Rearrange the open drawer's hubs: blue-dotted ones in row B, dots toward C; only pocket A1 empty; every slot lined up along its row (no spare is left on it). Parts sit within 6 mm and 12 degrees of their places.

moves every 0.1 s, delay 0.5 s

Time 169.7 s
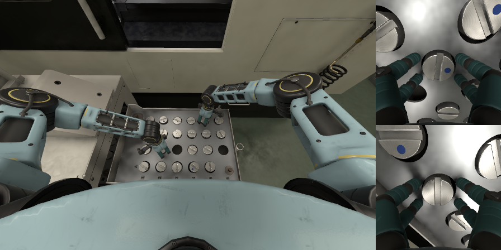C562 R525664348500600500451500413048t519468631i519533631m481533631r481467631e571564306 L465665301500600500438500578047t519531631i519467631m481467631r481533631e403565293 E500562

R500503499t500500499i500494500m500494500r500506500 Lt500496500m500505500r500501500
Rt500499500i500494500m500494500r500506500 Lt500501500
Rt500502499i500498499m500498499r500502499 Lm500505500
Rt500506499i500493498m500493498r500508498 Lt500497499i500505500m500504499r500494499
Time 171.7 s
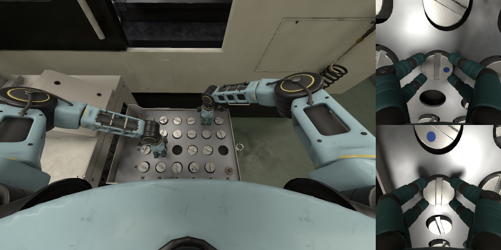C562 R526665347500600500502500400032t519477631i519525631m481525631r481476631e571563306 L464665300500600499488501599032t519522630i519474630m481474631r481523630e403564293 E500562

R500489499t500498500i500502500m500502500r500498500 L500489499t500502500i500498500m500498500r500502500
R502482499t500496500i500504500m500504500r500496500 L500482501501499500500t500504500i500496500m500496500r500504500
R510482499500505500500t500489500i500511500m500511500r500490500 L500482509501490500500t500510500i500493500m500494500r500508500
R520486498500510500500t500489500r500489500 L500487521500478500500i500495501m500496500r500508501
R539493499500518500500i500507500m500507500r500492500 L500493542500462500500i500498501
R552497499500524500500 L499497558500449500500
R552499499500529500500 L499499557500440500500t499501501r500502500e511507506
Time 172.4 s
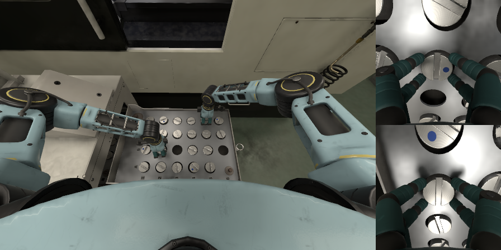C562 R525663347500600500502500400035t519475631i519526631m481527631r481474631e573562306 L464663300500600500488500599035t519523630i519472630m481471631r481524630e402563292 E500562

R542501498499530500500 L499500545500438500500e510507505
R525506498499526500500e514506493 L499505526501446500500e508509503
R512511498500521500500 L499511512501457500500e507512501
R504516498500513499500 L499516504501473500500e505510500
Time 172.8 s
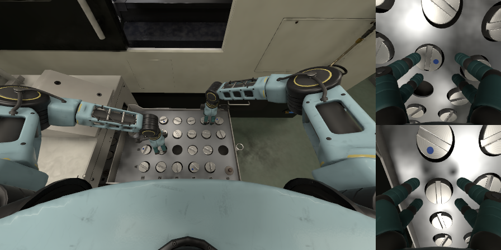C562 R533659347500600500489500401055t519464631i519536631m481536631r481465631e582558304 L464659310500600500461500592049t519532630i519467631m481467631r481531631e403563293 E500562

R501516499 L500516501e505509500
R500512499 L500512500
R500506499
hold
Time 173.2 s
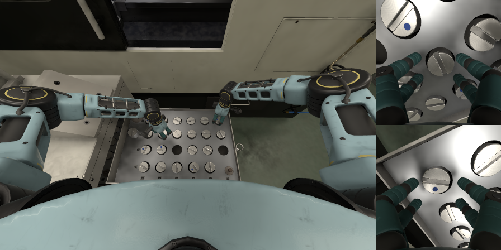C562 R546660347499600500458500409056t519464631i519536631m481536631r481464631e588559301 L463660323500600499413500549049t518533631i519467631m481467631r481533631e405565294 E500562

Li500499500
hold
hold
Rt500505500i500495500m500495500r500505500 Lt500495500i500505500m500505500r500495500
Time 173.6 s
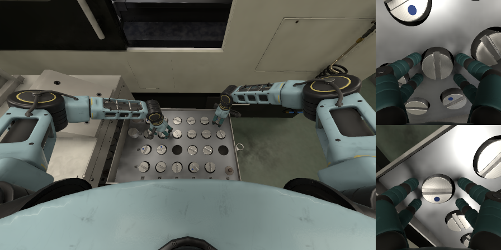C562 R547664347500600500451500413056t519464631i519536631m481536631r481464631e586562302 L463664324500600500406500533049t518533631i519467631m481467631r481533631e407568294 E500562

hold
Rt500505500i500495500 Lm500505500
Rt500505500i500495500m500495500r500505500 Lt500495500i500505500m500505500r500495500
Rt500505500i500495500m500495500r500505500 Lt500495500i500505500m500505500r500495500
Rt500505500i500495500m500495500r500505500 Lt500494500i500505500m500505500r500495500
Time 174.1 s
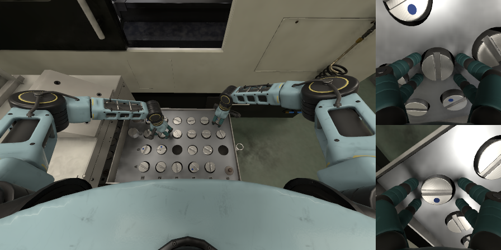C562 R547665347500600500451500413055t519465631i519535631m481536631r481464631e586562302 L463664324500600500406500533049t518532631i519468631m481468631r481532631e407568294 E500562

Rt500499500i500495500m500495500r500505500 Lt500494500i500505500m500499500r500495500
Ri500495500m500495500r500505500 Lt500499500i500505500m500499500r500501500
Ri500495500m500495500r500505500 Lt500497499i500505499m500506499r500496499
Ri500500499m500494500r500506500 Lt500494498i500511497m500513497r500491498
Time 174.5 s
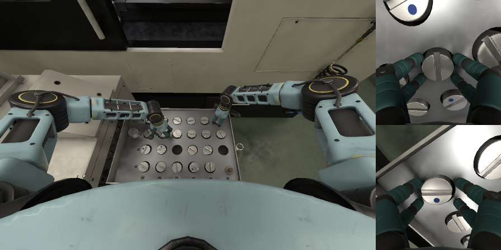C562 R547664347500600500451500413042t519472631i519529631m481531631r481469631e586562302 L463664324500600500406500533038t518526631i519472631m481474631r481526631e407568294 E500562

Ri500501500m500494500r500506500 Lt500491497i500513496m500513496r500487496
Rm500494500r500501500 Lm500511497r500488497
Rt500501500i500499500m500498499r500502499
Rt500504499i500493498m500494498r500507498 Li500511497
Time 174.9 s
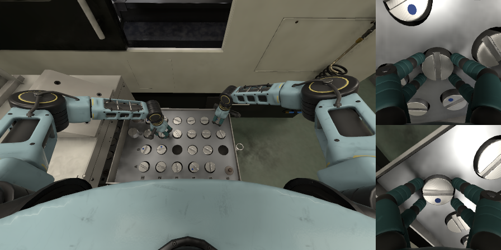C562 R547664347500600500451500413040t519470631i519526631m481527631r481473631e586562302 L463664324500600500406500533036t518525632i519473632m481473631r481525631e407568294 E500562

Rt500507498i500488497m500489496r500513496
Rt500507499i500488497m500488497r500513497
Rm500489497r500513497
hold
R500495499500502500500 L500499499500504500500
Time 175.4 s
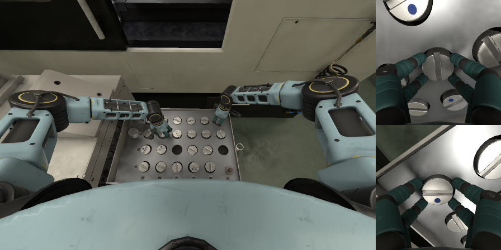C562 R547664347500600500451500413039t519471631i519526631m481523631r481475631e586562302 L464665324500600500406500533033t518524631i519475631m481476631r481523631e407568294 E500562

R500486499500504500500 L500497499500509500500
R500476499500508500500 L500496498500518500500
R500469499500513500500 L500496498500527500500
R500470494500516500500 L500497498500533500500
R500476486500518500500 L500499498500536500500
R501484470500518500500 L500499499500537500500
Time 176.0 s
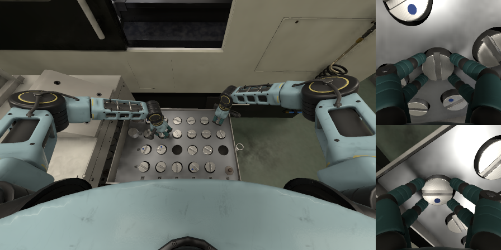C562 R547664347500600500450500413035t519473631i519524631m481521630r481476631e587561302 L463664324500600500406500535033t518524631i519475631m481476631r481523631e407568294 E500562

R501492452499518500500e527495484 L500499499500538500500
R502496437499518500500e531496480 L500499499501538500500
R502498429499518501500e532499477 L500499498501538500500
R502499426500518501500e532507473 L500499498500538500500
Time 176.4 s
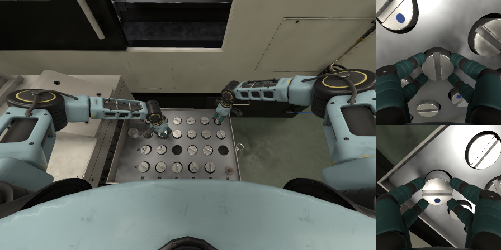C562 R547655346500600500438500421035t519473631i519524631m481521630r481476631e591555300 L464664324500600500421500561033t518524631i519475631m481475631r481523631e407567294 E500562

R501499425499518500500e530512472 L500499498500538500500
R501499433499518500500e524511475 L500499499500534500500e504494504
R501500448499519500500e517509481 L499501498500529500500
R501503465499519500500e510507488 L499501499501520500500
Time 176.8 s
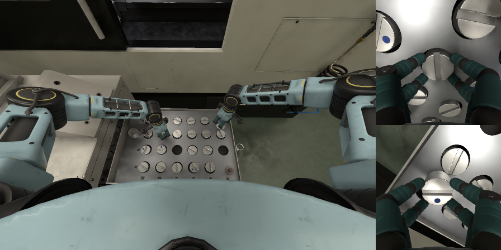C562 R547653330501600500423501436035t519473631i519524631m481521630r481476631e601553294 L464664324500600500454500589033t518524631i519475631m481475631r481523631e407565295 E500562

R500508481499518500500e503508495 L499501499
R500513491500518500500e500508499 L500500499500505500500
R500516496500518500500
R500517498500518500500
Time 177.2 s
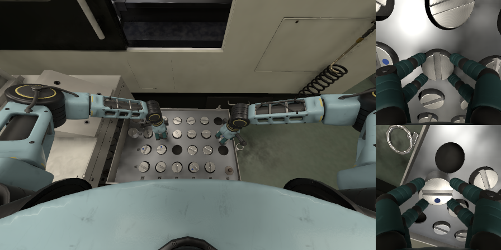C562 R548652308500600501412500453035t519473631i519524631m481521630r481476631e610556286 L463664324500600500493500600033t518524631i519475631m481475631r481523631e408564296 E500562

R500518499500518500500
R500517499500517500500
R500517499500514500500
R500513499500510500500
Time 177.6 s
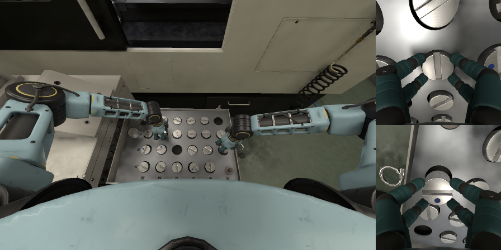C562 R548655301500600500404500473035t519473631i519524631m481521630r481476631e610559285 L463665323500600500507500600033t518524631i519475631m481475631r481523631e408563296 E500562

hold
hold
hold
hold
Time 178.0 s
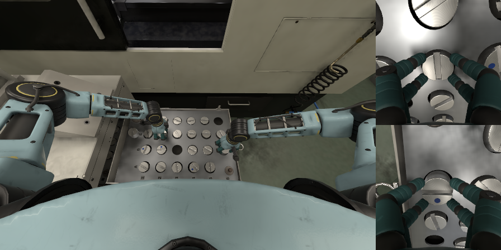C562 R549662301500600500400500493035t519473631i519524631m481521630r481476631e609563285 L463664323500600500507500600033t518524631i519475631m481475631r481523631e408563296 E500562

Rt500504499i500493498m500493498r500510497 Lt500495499i500509498m500508498r500492498
R500497499t500501499i500497499m500498499r500503499 L499496500t500498499i500503499m500503499r500497499
R500489499t500499500i500501500m500501500r500499500 L499489499t500501500i500499500m500499500r500501500
R498482499500498500500t500497500i500503500m500503500r500497500 L500482501t500503500i500497500m500497500r500503500
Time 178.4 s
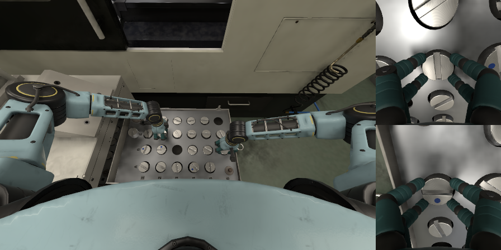C562 R549664301500600500400500499035t519473631i519524631m481521630r481476631e608565286 L463664323500600500507500600033t518524631i519475631m481475631r481523631e408563296 E500562

R491482499500491500500t500495500i500505500m500505500r500495500 L500482508500498500500t500505500i500495500m500495500r500505500
R480487498500481500500t500494500i500507500m500510500r500492500 L499486521500495500500t500508500i500492500m500493500r500509500
R461493498500467500500t500497500r500494500e471500528 L497493542500491500500t500506500i500495500r500507500
R446497498500455500500e456501538 L496497558500488500500
R447498498500447500500 L496499557500486500500
R458500498500446500500t499500501 L498499545501486500500
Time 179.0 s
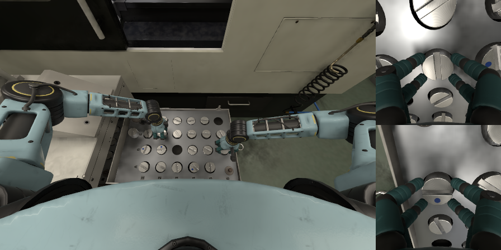C562 R548661301500600500400500498039t519471631i519526631m481523631r481474631e609563285 L463661324500600500507500600037t519526631i519473631m481473631r481525631e407561296 E500562

R474505497500452501500 L499505526501487500500
R488511498500462501500 L500511511501490500500
R496516498500476501500 L500515504
R499517499 L500516500501497500500
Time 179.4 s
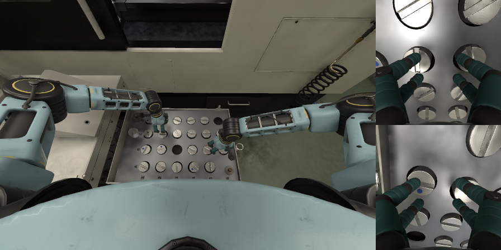C562 R536658301500600500408500461049t519467631i519532631m481532631r481468631e598563295 L462659338500600499497501600049t519533631i519467631m481467631r481533631e412562299 E500562

R500512499 L500512500
hold
L500502499
hold
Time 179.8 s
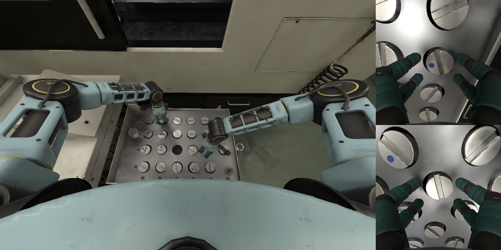C562 R527661300500600500440500420050t518467631i519533631m481533631r481467631e590563300 L462661347500600499483501599049t519533631i519467631m481467631r481533631e417566300 E500562

hold
Rt500505500i500495501m500495501r500505500 Lt500495500i500505500m500505500r500495500
hold
Rt500505500i500495500m500495500r500505500
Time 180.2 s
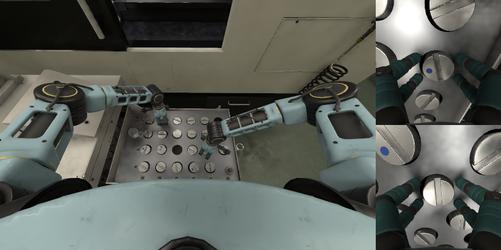C562 R527664300500600500445500416050t518467631i519533631m481533631r481467631e589565300 L462664347500600500482500598049t519533631i519467631m481467631r481533631e418568300 E500562

Rt500506500i500495500m500495500r500505500 Lt500496500i500505500m500505500r500495500
Rt500506500i500494500m500495500r500505500 Lt500496500m500505500r500495500
Rm500495500r500505500 Lt500496500i500505500
Rt500506500i500498500m500501500r500501500 Lt500496500i500505500m500505500r500495500
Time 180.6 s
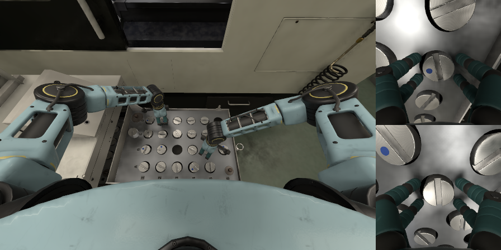C562 R527664301500600500445500416045t518469631i519530631m481530631r481470631e589565300 L462664347500600500482500598044t519530631i519469631m481469631r481531631e418568300 E500562

Rt500506500i500500499m500501500 Lt500501500m500499500r500501500
Rt500504499i500494499m500494499r500506499 Lt500499500i500501500m500502500r500498500
Rt500506498i500488497m500487497r500511497 Lt500496499i500506498m500507498r500493498
Rt500507497i500485496m500484496r500513496 Lt500492498i500511497m500512497r500488497
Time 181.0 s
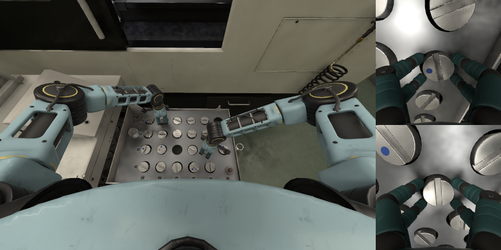C562 R527664301500600500445500416035t518474632i519525631m481526631r481474631e589565300 L462664347500600500482500598036t519526631i519473631m481473631r481527631e418568300 E500562

Rm500486496 Lm500512497r500488497
R500496499500500500500m500488497r500512497 L500495499500496501500e501495501
R500487500500498500500i500488497 L500486499500488501500e498490502
R500477500500496500500 L500476500500477500500e494485502
R500470499500493500500 L500470499500466500500e492483501
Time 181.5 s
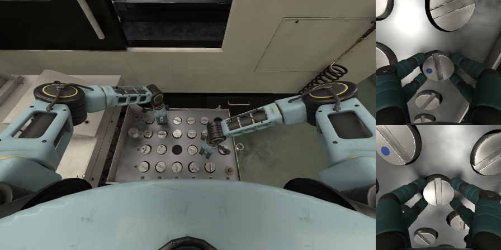C562 R527664300500600500445500416031t518476631i519523631m481525631r481475631e589565300 L462664347500600500482500598032t519524630i519476630m481475631r481525631e418568300 E500562

R502470503500492500500 L502470494500458500500
R506476512500491500500 L507476485500454500500
R513484528500491500500 L515484469500452500500
R521491548500491500500 L524491451500452500500
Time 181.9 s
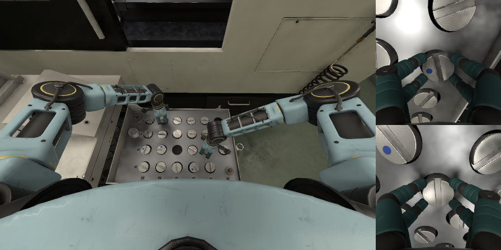C562 R527661300500600500447500415031t518476631i519523631m481525631r481475631e590563299 L462661347500600500471500596031t519524630i519476630m481475631r481525631e417565300 E500562

R527496562500491500500e505488498 L532496436500452500500e496498499
R531498570501491500500 L535498428500451499500
R532498572501491500500 L537499424499451499500
R533498573501491500500 L537499423499451499500e510512502
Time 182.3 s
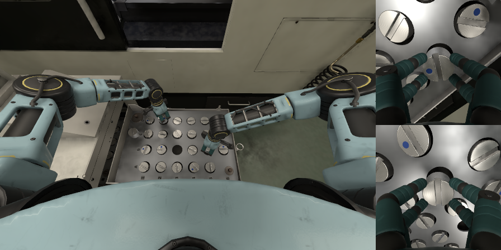C562 R529653304500600500455499411031t518476631i519523631m481525631r481475631e593557299 L464654343500600500429500570031t519524630i519476630m481475631r481525631e413561299 E500562

R530498565501490500500 L533499431499451499500e512515502
R523499551501490500500 L526500445499451499500e512516501
R515502533502491499500 L517503463499451499500
R508507517502491499500 L509508479499452499500
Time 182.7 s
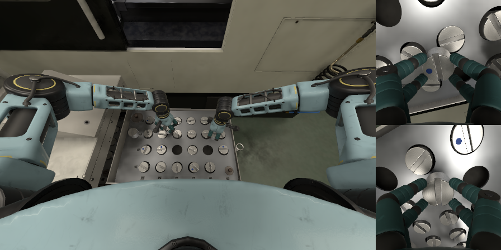C562 R538653326500600499465499406031t518476631i519523631m481525631r481475631e595554299 L475652322500600501402499522031t519524630i519476630m481475631r481525631e412560299 E500562

R503512506501491499500 L503513490500452500500
R501515501501490500500 L501515496500451500500
R500517500501490500500 L500517498500451500500
R499518499501491500500 L499518499500451499500e499519492
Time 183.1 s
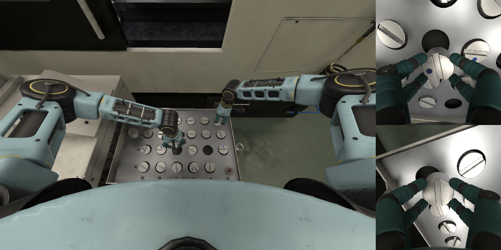C562 R546653345499600499475499403031t518476631i519523631m481525631r481475631e592556300 L484653303500600500406500467031t519524630i519476630m481475631r481525631e415566299 E500562

R499518499500492500500 L499518499500456499500
R500517498500493500500 L499517499501463500500
R500513499 L499513499501474500500
R500507499501497500500
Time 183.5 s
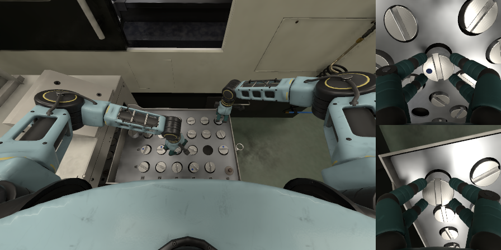C562 R547658346500600500486500401031t518476631i519523631m481525631r481475631e590559300 L485658301499600500437499422031t519524630i519476630m481475631r481525631e415573297 E500562

hold
L500500499
hold
hold
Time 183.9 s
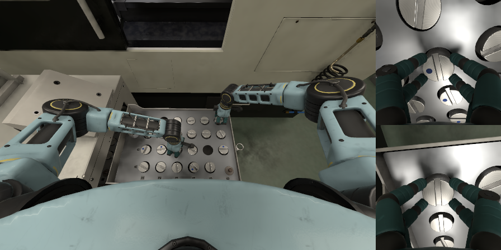C562 R547663346500600499494499400031t518476631i519523631m481525631r481475631e588563300 L485663301500600500477500403031t519524630i519476630m481475631r481525631e416578294 E500562

Rt500503500i500494499m500494499r500506499 L500499499500500500500t500497499i500505499m500506499r500495499
R499496499t500501500i500501500m500501500r500499500 L500497499t500499500i500499500m500499500r500499500
R499489499t500498500i500502500m500502500r500498500e500492502 L500489499t500502500i500498500m500498500r500502500
R500482497500502500500t500496500i500504500m500504500r500496500 L500482501500501500500t500504500i500496500m500496500r500504500
R500482489500510500500t500492500i500509500m500507500r500493500 L499482509500507500500t500508500i500493500m500494500r500507500
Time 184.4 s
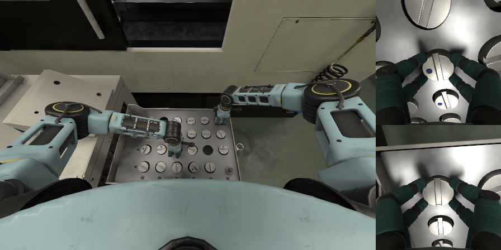C562 R547664347500600500495500400031t518476631i519523631m481525631r481475631e588563300 L485664301500600500482500402031t519524630i519476630m481475631r481525631e415579294 E500562

R501487477499521500500i500508500r500494500 L498487521500516500500
R502493459499537500500 L498493541500528500500
R502497444499550500500i500502500 L498497557500538500500
R502498444500559500500e529502481 L499498556500544500500e516485512
R501500455500561500500 L499499545500545500500e516487511
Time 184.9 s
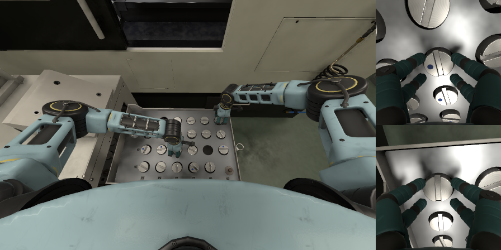C562 R547660346500600500492500400040t519472631i519528631m481529631r481471631e590560301 L485660302500600500480500402040t519528630i519472631m481471631r481529631e415577295 E500562

R501505472499554500500 L499504527501540500500
R500512486499543500500 L499511513501532500500
R500516494499527500500 L499516504501520500500
R499516498 L499517501
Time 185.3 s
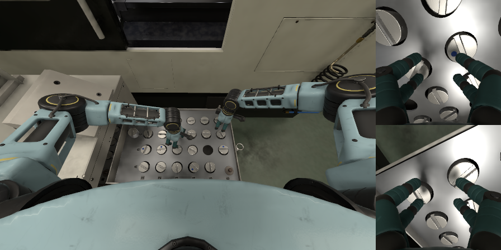C562 R548658331500600501446500416050t519467631i519533631m481533631r481467631e598557296 L485659317500600499445499416048t519532630i519468631m481468631r481533631e417572298 E500562

R499512499 L499512499
hold
hold
hold
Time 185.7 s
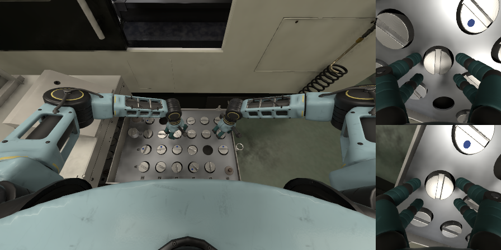C562 R548662324500600500411500455050t519467631i519533631m481533631r481467631e601561293 L484662324500600500418500443048t519532630i519468631m481467631r481533631e421571300 E500562

hold
Rt500505500i500495500m500495500r500505500 Lt500496500i500505500m500505500r500495500
hold
Rt500505500i500495500m500495500 Lt500496500
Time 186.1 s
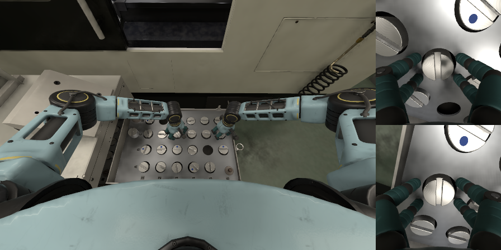C562 R548664324500600500409500459050t519467631i519533631m481533631r481467631e600563294 L484665324500600500416500446048t519532630i519468631m481467631r481533631e422573299 E500562

Rt500505500i500495500m500495500r500505500 Lt500496500i500505500m500505500r500495500
Rt500505500i500495500m500495500r500505500 Lt500496500m500505500r500495500
Rt500505500i500494500m500495500r500505500 Lt500496500i500504500m500505500
Rt500500501i500494500m500494500r500505500 Lt500496500i500504500m500505500r500495500
Rt500499500i500498500m500499500r500505500 Lt500501500i500500501m500501500r500499500
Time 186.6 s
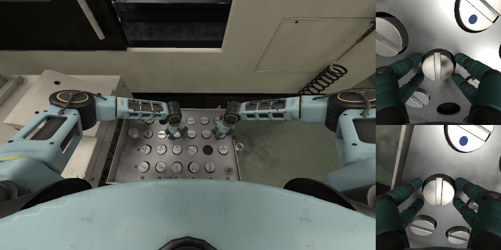C562 R548664324500600500409500459043t519471631i519530631m481530631r481470631e600563294 L484665324500600500416500446042t519529630i519471631m481470631r481530631e422573299 E500562

Rt500502499i500498499m500498499r500502499 Lt500498500i500505499m500506499r500495499
R501501499t500506498i500493498m500493498r500507498 Lt500495498i500510497m500511497r500490497
Rt500509498i500488497m500487497r500511497 Lt500493499i500512497m500512497r500488497
Ri500487497m500487497r500512497
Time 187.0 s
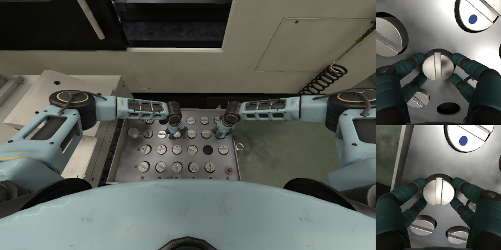C562 R548664324500600500409500459035t519476631i519526631m481527631r481474631e600563294 L484664324500600500416500446035t519525631i519473631m481473631r481526631e422573299 E500562

R500500499500499500500 L500500500500502500500
R500498499500493500500 L500498500500511500500
R500497499500486500500 L500497500500522500500
R499496499500476500500t500507498 L500497499500537500500t499495498
R499497499501467500500 L500497499500550500500e503491504
R499498498501462500500 L500497498500558500500
